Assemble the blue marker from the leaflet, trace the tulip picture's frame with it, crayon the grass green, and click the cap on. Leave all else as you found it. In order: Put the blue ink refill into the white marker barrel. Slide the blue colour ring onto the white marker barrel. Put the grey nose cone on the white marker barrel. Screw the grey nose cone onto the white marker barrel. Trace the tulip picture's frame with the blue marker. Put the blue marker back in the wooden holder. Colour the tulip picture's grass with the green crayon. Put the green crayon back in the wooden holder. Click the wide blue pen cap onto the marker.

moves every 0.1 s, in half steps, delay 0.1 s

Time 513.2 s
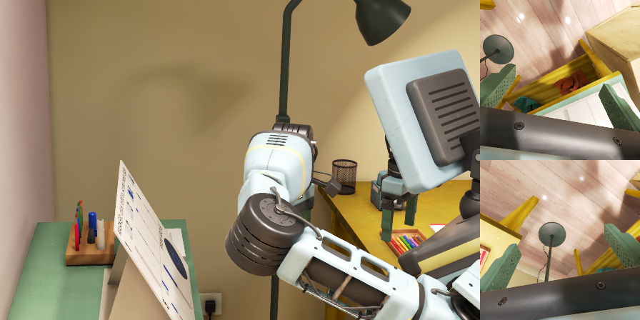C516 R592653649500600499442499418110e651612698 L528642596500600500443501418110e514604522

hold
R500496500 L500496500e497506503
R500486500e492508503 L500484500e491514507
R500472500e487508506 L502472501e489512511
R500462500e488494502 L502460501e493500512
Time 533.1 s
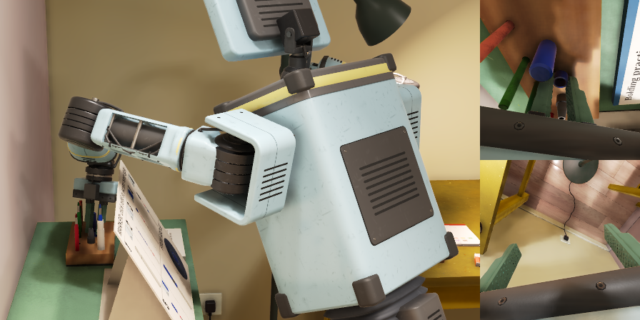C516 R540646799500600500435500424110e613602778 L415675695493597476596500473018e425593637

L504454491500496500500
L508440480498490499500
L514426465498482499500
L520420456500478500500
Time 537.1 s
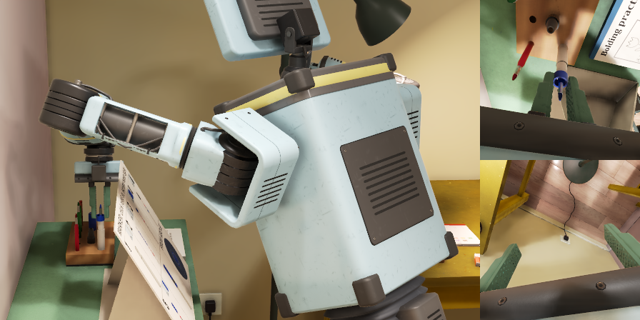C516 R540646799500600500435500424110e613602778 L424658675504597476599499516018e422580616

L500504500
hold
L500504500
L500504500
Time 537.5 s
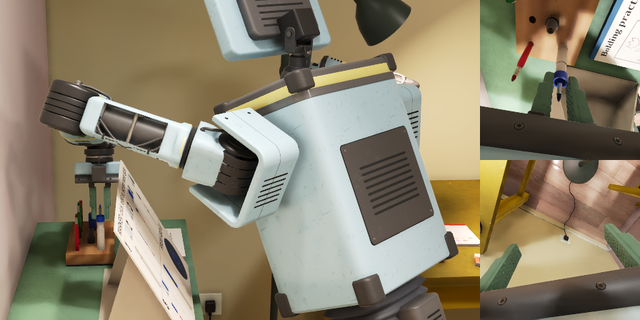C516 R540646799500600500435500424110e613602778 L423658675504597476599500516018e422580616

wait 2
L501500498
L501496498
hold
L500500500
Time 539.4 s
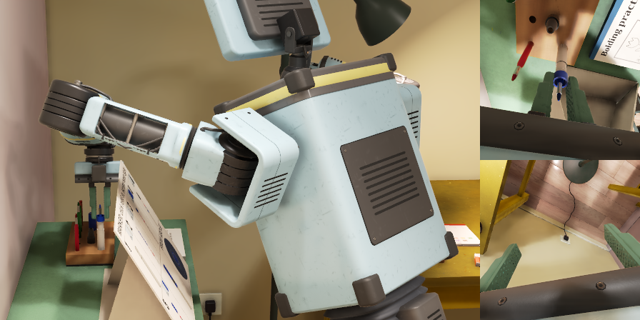C516 R540646799500600500435500424110e613602778 L423658675504597476599500516018e422580616

L500506500
hold
hold
L500500500
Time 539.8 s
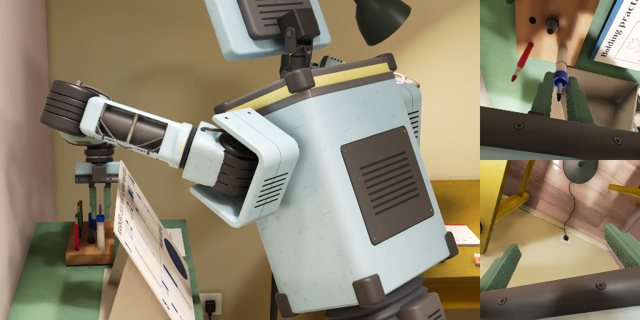C516 R540646799500600500435500424110e613602778 L423658675504597476599500516018e422580616

L500496500
hold
L500500500
hold
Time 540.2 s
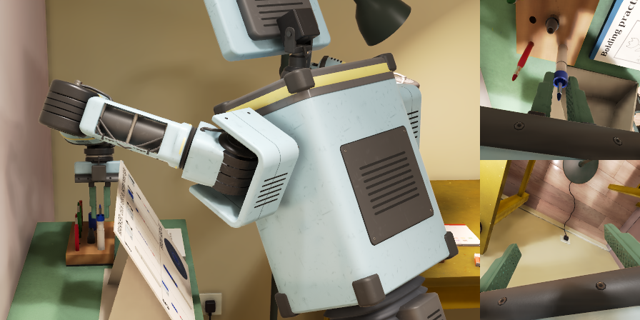C516 R540646799500600500435500424110e613602778 L423658675504597476599500516018e422580616

L500504500
L500504500
L500504500
hold
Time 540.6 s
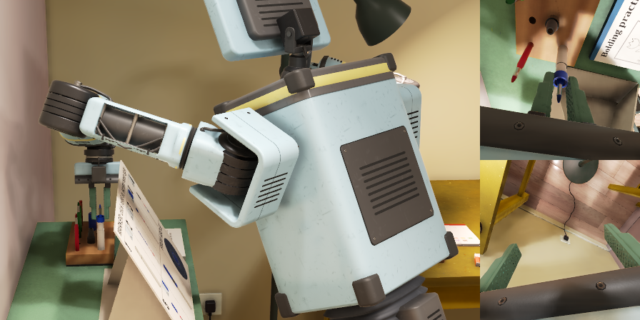C516 R540646799500600500435500424110e613602778 L423659675504597476599500516018e421581616

L500502500
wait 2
L500510500
L500520500
L500524500
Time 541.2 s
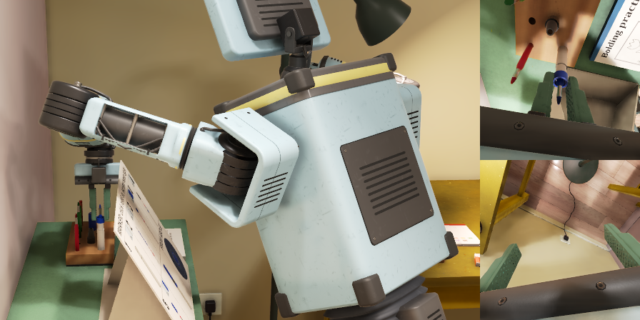C516 R540646799500600500435500424110e613602778 L423660675504597476599499516018e421582616

L500518500
L500512500
hold
hold
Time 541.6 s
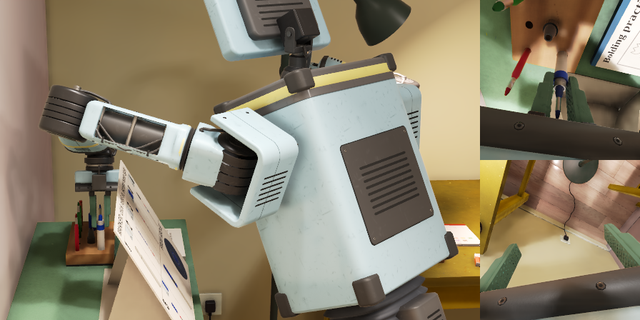C516 R540646799500600500435500424110e613602778 L423664675504597476599500516018e421583617

L500500500500500500514
hold
hold
hold
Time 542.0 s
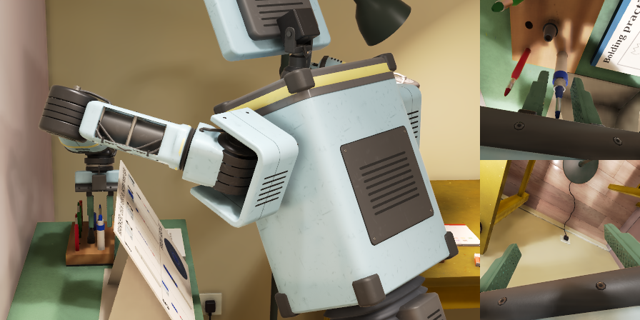C516 R540646799500600500435500424110e613602778 L423664675504597476599500516032e421583617

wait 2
L500498506500512500500
L501496513500528500500
L500492526502550501500
L498490536506566500500e506492522
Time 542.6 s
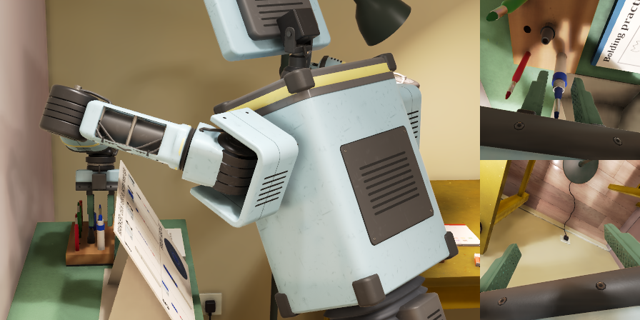C516 R540646799500600500435500424110e613602778 L423663677501597475600500502032e421583619

L497490540509576499500e505492515
L493492534510580497500e501498503
L489496528511582494500e497502490
L487502521510580491500
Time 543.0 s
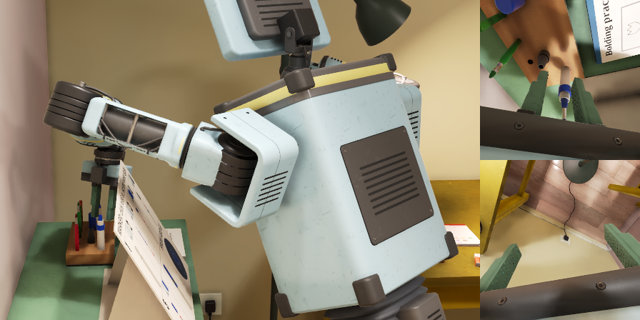C516 R540646799500600500435500424110e613602778 L422661685490598485585501447032e422582620

L484504513508580490500
L483510504506580490500
L481510499507580488500
L481514493505576487500
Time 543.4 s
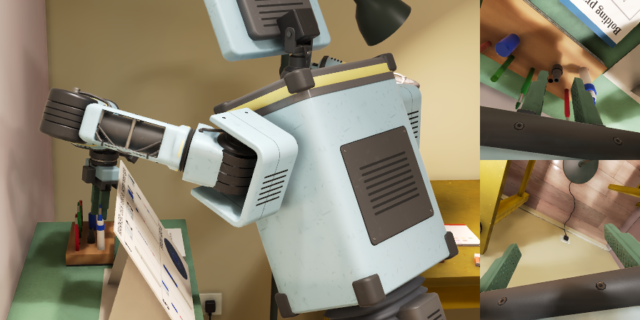C516 R540646799500600500435500424110e613602778 L419662687492600496541500409032e420586615

L482514491503566488500e494516476
L487512490501554492500e497510486
L492506493500538494500e498506488
L497502497500524496500
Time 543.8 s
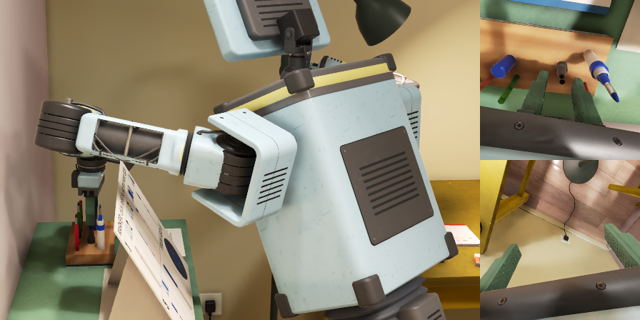C516 R540646799500600500435500424110e613602778 L416665685498600501497501400032e419589611

hold
hold
L500500500500500500500
hold
L501504498
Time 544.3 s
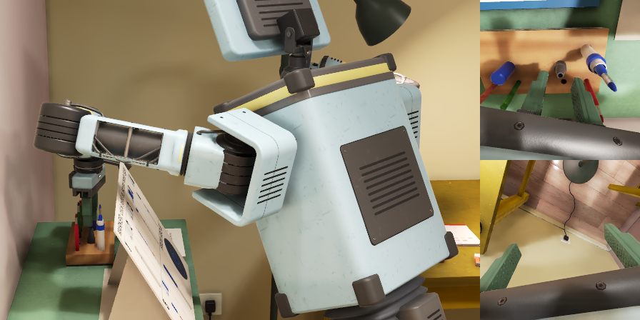C516 R540646799500600500435500424110e613602778 L415665685500600501490501401032e419589611

L501518498
L500536500
L500544500
L500544500
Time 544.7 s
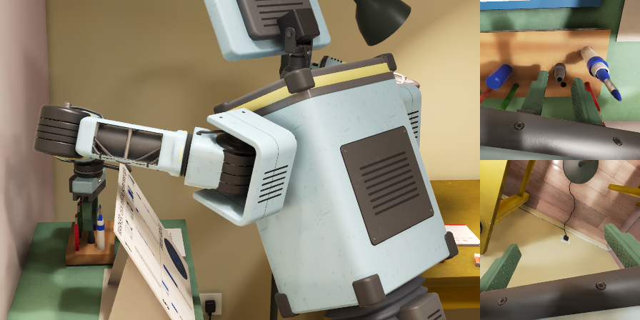C516 R540646799500600500435500424110e613602778 L415670685500600501490501401032e419592612

L500534500
L500520500
L500508500
hold
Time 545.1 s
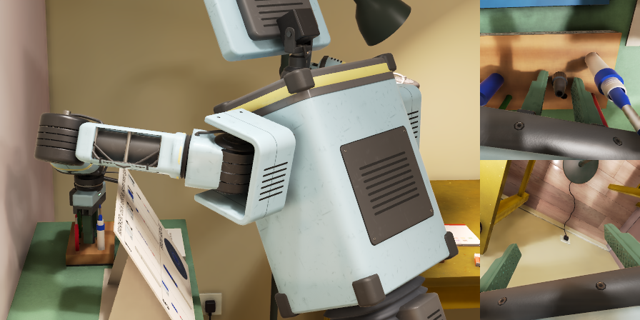C516 R540646799500600500435500424110e613602778 L415676685500600501490501400032e419595612

L500504500500500500468
hold
hold
hold
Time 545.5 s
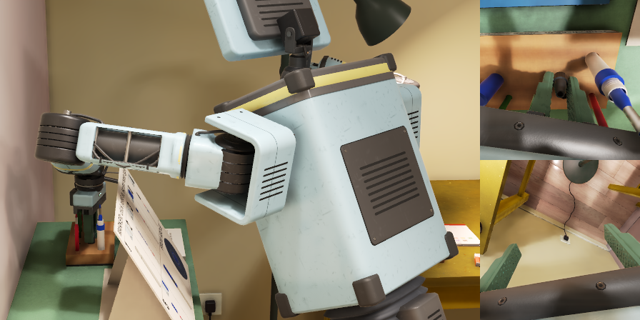C516 R540646799500600500435500424110e613602778 L415676685499600500490500400018e419595613

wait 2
L500482500
L500460500501496498500
L499442502500474500500e503468493
L502444501500450500500e504464495
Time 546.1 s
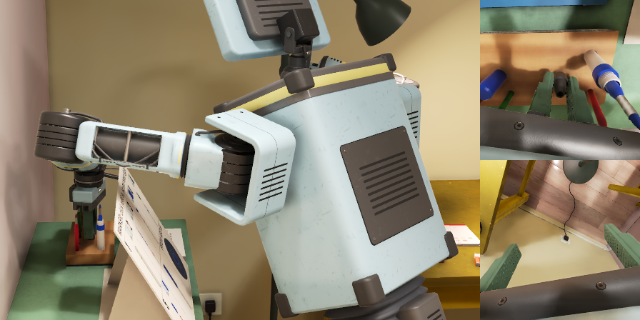C516 R540646799500600500435500424110e613602778 L415671685500600501493501400018e419591611

L502450501500432500500
L501458498500424500500
L501464496501422498500
L502470494501422498500e504478495
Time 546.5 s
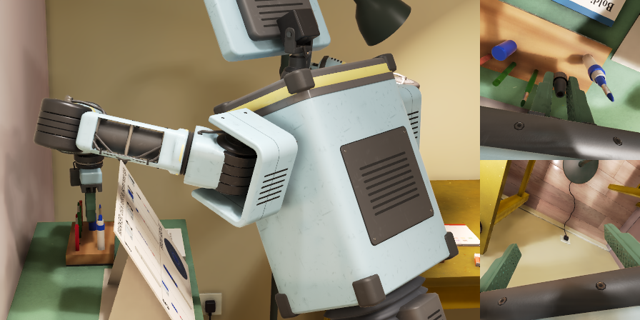C516 R540646799500600500435500424110e613602778 L416660685500600501543501410018e420586610

L504476495498422499500
L506476496498422499500
L507480494500422500500
L505480493500422500500
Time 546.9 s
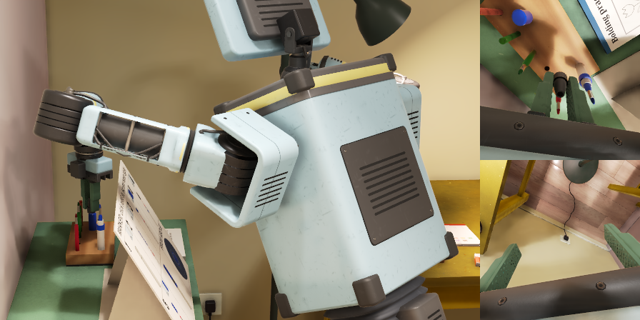C516 R540646799500600500435500424110e613602778 L417655683501600500585500447018e420582608

L506480491500422500500e505480493
L507480492500422500500e507474494
L508480490500422500500
L508482490498422499500
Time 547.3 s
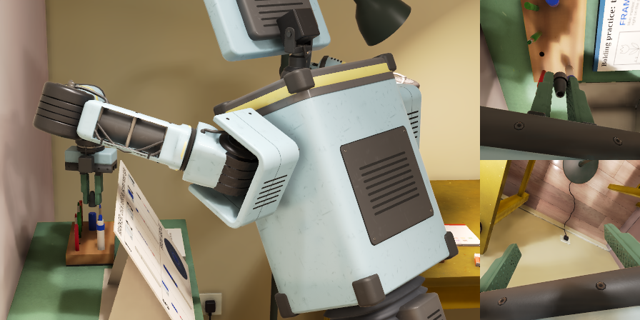C516 R540646799500600500435500424110e613602778 L418650682500600501600500503018e421578606

L509482489498422499500
L509482489500422500500
L510482487500420500500e507480488
L512484487498420499500
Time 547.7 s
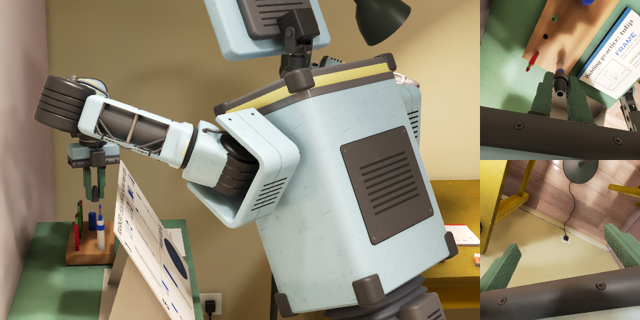C516 R540646799500600500435500424110e613602778 L420647679501600501582499557018e423574604

L512486487498422499500e502496486
L512490487500426500500e500502485
L509494489500434500500
L506498491498444499500
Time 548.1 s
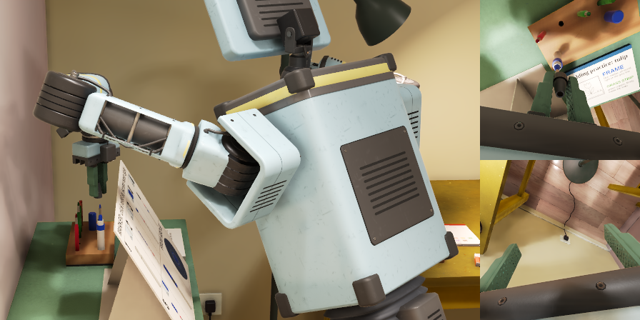C516 R540646799500600500435500424110e613602778 L422644677501600501539499592018e423573601

L504504495498456499500
L503512497500470500500
L503526499500484500500
L501540498
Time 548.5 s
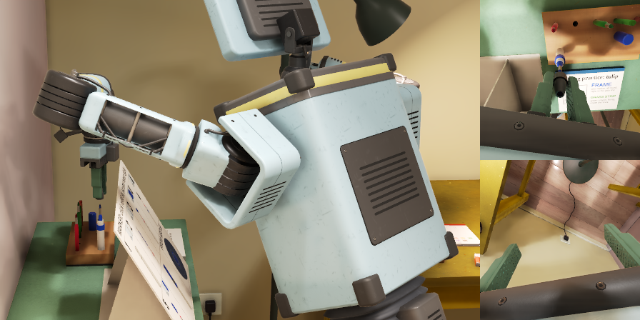C516 R540646799500600500435500424110e613602778 L423646676501600501512499599018e423574601

L500544500
L500538500
L499526502502500501500
L500518500
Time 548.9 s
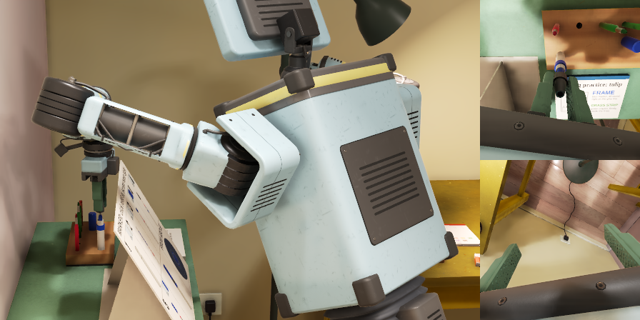C516 R540646799500600500435500424110e613602778 L423654676501600500510500599018e422577602

hold
hold
hold
L500504500
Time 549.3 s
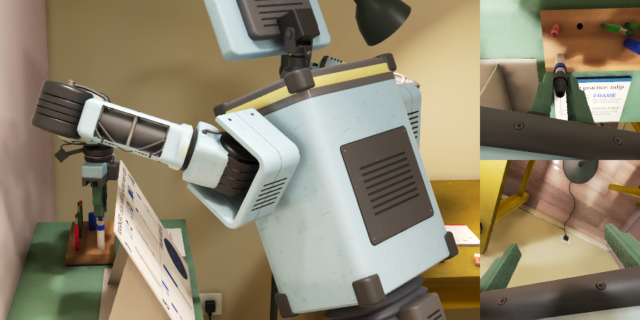C516 R540646799500600500435500424110e613602778 L423656676501600501510499599018e422578602

L500508500
L500512500
L500512500
L500512500
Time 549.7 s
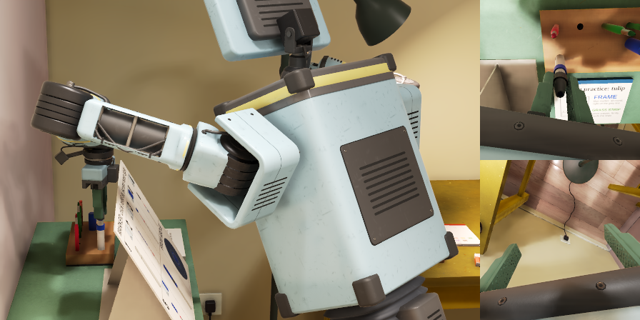C516 R540646799500600500435500424110e613602778 L423658676501600501510499599018e421579602

L500510500
L500508500
L500506500
hold
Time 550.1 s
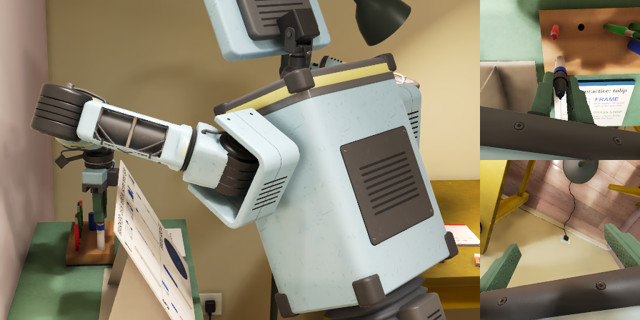C516 R540646799500600500435500424110e613602778 L423660676501600501510499599018e421579603

hold
L498508499500532500500e500500504
L498512499499564502500
L498514499499590502500
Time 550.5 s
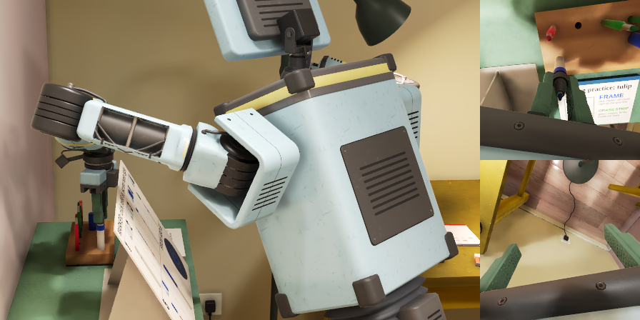C516 R540646799500600500435500424110e613602778 L423660676501600500532499595018e421579603

L498514499502606501500
L498514499502612501500e497512497
L497514501502614501500e498508499
L497514501500616500500e496514499
